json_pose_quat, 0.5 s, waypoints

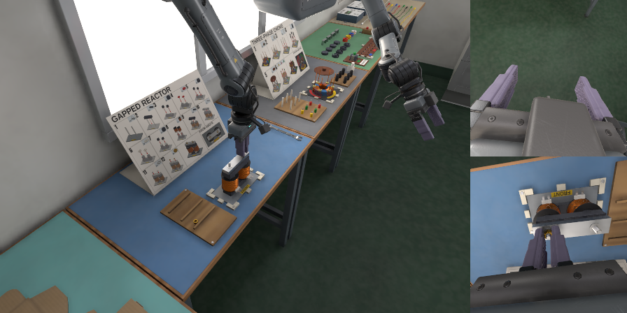R 127 -434 140, 0 0 -100, 19 -98 0, 12. L 563 0 209, 71 0 -71, 0 -100 0, 94. Base. Camera 647 -1016 799, -52 54 -66, 73 68 -1
{"right": {"position": [0.127, -0.434, 0.140], "rotation": [0.002, -0.995, -0.096, -0.001], "gripper": 0.012}, "left": {"position": [0.563, 0.000, 0.209], "rotation": [0.002, -0.924, 0.000, -0.382], "gripper": 0.094}, "base": [0.000, 0.000, 0.000]}

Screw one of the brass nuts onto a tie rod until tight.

{"right": {"rotation": [0.004, -0.888, 0.459, 0.002], "gripper": 0.009}}
